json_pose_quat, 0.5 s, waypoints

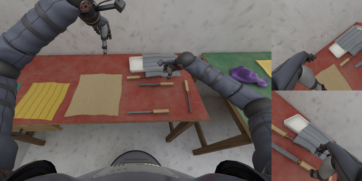R 608 -197 902, 0 0 -100, 100 3 0, 50, tips 15 15 124, 24 79 125, 6 79 125, -10 40 66, -22 39 60. L 584 131 1127, 0 0 -100, -100 0 0, 96, tips 15 12 123, 21 -106 124, 4 -106 125, -13 -107 122, -28 -104 102. Base. Head 0 54. Camera 123 0 1406, 58 0 -81, 0 -100 0
{"right": {"position": [0.608, -0.197, 0.902], "rotation": [0.000, -0.696, -0.718, 0.002], "gripper": 0.050, "thumb": [0.015, 0.015, 0.124], "index": [0.024, 0.079, 0.125], "middle": [0.006, 0.079, 0.125], "ring": [-0.010, 0.040, 0.066], "little": [-0.022, 0.039, 0.060]}, "left": {"position": [0.584, 0.131, 1.127], "rotation": [0.001, 0.707, -0.707, 0.000], "gripper": 0.096, "thumb": [0.015, 0.012, 0.123], "index": [0.021, -0.106, 0.124], "middle": [0.004, -0.106, 0.125], "ring": [-0.013, -0.107, 0.122], "little": [-0.028, -0.104, 0.102]}, "base": [0.000, 0.000, 0.000], "head": [0.001, 0.948]}

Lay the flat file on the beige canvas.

{"right": {"position": [0.608, -0.197, 0.818], "rotation": [0.000, -0.695, -0.719, 0.001], "middle": [0.006, 0.080, 0.125], "ring": [-0.010, 0.041, 0.066], "little": [-0.021, 0.039, 0.060]}, "left": {"position": [0.584, 0.130, 1.127]}, "head": [-0.001, 0.948]}
